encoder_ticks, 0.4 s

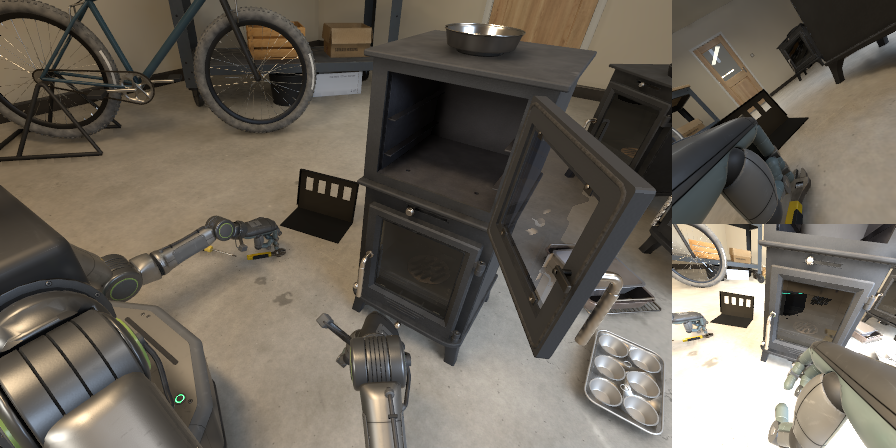R joints -3 59 135 58 -65 48, 459 -351 264, 0 43 -90, 100 0 0, 11, tips 21 35 128, 21 76 130, 8 52 89, -12 48 78, -26 46 71. L joints 25 6 70 21 -36 -16, 790 200 40, 37 -10 -92, -89 24 -38, 0, tips 25 -52 96, 21 -54 147, 7 -52 89, -12 -48 78, -27 -46 71. Torso joints 62. Camera 55 -580 921, 66 46 -59, 59 -81 3
2010,2724,3587,2703,1305,2595,11,21,35,128,21,76,130,8,52,89,-12,48,78,-26,46,71,2333,2112,2844,2285,1643,1861,0,25,-52,96,21,-54,147,7,-52,89,-12,-48,78,-27,-46,71,62

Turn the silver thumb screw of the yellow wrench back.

2010,2724,3587,2703,1305,2595,11,21,35,128,21,76,130,8,52,89,-12,48,78,-26,46,70,2342,2109,2806,2289,1666,1850,0,25,-52,96,21,-56,148,7,-52,89,-12,-48,78,-27,-46,71,62
